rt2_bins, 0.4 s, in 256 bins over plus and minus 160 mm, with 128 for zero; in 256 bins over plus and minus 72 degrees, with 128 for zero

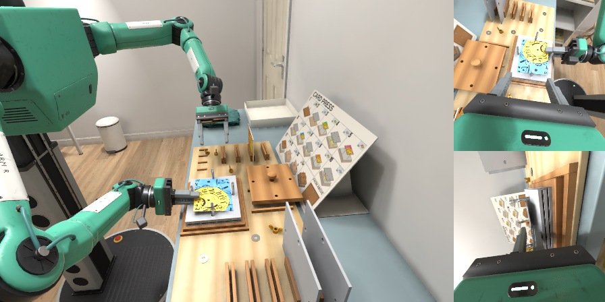R 470 -174 871, 99 3 -16, -16 0 -99, 13. L 538 -13 978, 0 -69 -72, -100 0 0, 75. Base. Camera 575 -731 1360, 0 86 -51, 100 -5 -7

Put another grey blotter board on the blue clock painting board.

0 126 128 128 128 128 128 225 128 128 128 128 128 128 82 128 128 128
